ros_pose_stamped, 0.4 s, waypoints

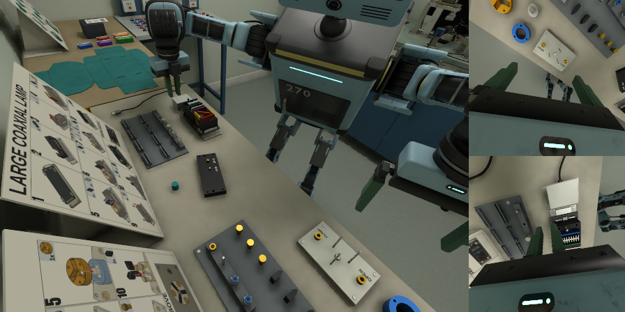R 408 -393 948, -1 -1 -100, -92 39 0, 16. L 617 273 1049, 0 0 -100, 0 -100 0, 110. Base. Camera 912 132 1349, -63 -34 -70, -52 85 6
right_pose: {position: {x: 0.4075, y: -0.3926, z: 0.9484}, orientation: {x: 0.554, y: -0.833, z: 0.001, w: 0.004}}
right_gripper: {position: 0.0164}
left_pose: {position: {x: 0.6172, y: 0.2735, z: 1.0489}, orientation: {x: -1.000, y: -0.001, z: -0.001, w: 0.002}}
left_gripper: {position: 0.1100}
base: {forward: 0.0000, left: 0.0000, turn_left: 0.000}

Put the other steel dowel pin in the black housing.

right_pose: {position: {x: 0.4558, y: -0.4443, z: 0.9225}, orientation: {x: 0.554, y: -0.833, z: 0.003, w: 0.003}}
left_pose: {position: {x: 0.6174, y: 0.2734, z: 1.0487}, orientation: {x: -1.000, y: -0.001, z: -0.001, w: 0.002}}
base: {forward: -0.0001, left: -0.0001, turn_left: 0.000}
